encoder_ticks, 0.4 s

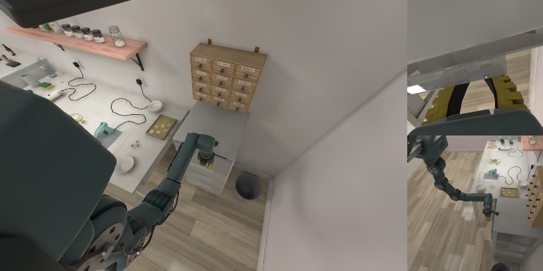R joints -91 -6 29 75 0 -97 0, 55 369 819, 0 0 -100, 100 1 0, 26. Torso joints 378. Base. Head 113 54. Camera 171 66 1566, -23 53 -81, 92 40 0
1014,1976,2378,2898,2048,942,2049,26,378,0,0,2048,3337,2668

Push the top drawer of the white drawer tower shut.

1013,2004,2370,2872,2047,949,2048,25,378,0,0,2048,3336,2667
